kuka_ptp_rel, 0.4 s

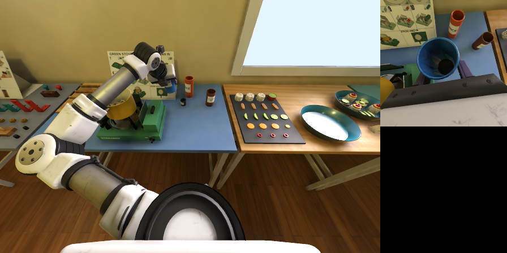R joints -71 93 71 109 99 72 -46, 814 106 232, 62 -14 -77, 3 -98 20, 55. Torso joints 644. Base. Head 0 50. Camera 247 0 571, 64 0 -77, 0 -100 0

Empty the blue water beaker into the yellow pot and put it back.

PTP_REL {A1 10.57, A2 -3.36, A3 7.76, A4 -5.05, A5 6.94, A6 -7.33, A7 8.32}
GRIP(48.9)
